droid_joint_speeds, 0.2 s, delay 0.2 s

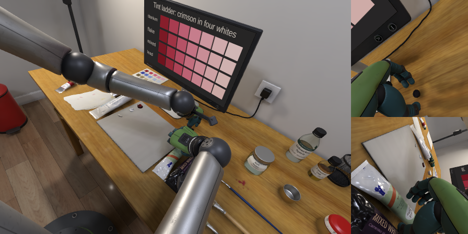R joints 37 15 -46 72 76 -63 -99, 561 15 40, 38 26 -89, -43 90 7, 51, tips 14 15 124, 21 81 125, 4 81 125, -12 81 122, -28 83 109. L joints 44 10 -56 64 2 -76 77, 662 103 28, 4 3 -100, -87 -49 -5, 36, tips 15 -21 124, 23 -72 125, 6 -73 125, -10 -40 66, -22 -39 60. Camera 324 -261 520, 41 61 -68, 89 -44 13

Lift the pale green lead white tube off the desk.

[-0.03, -0.03, 0.01, -0.12, 0.03, 0.04, -0.12, 0.50, 0.001, 0.020, 0.000, 0.000, -0.008, 0.000, 0.000, -0.008, 0.000, 0.000, -0.021, 0.000, 0.000, -0.021, 0.000, -0.02, -0.02, -0.01, -0.07, -0.02, 0.06, 0.02, 0.62, 0.000, 0.000, 0.000, 0.000, 0.000, 0.000, 0.000, 0.000, 0.000, 0.000, 0.000, 0.000, 0.000, 0.000, 0.000]
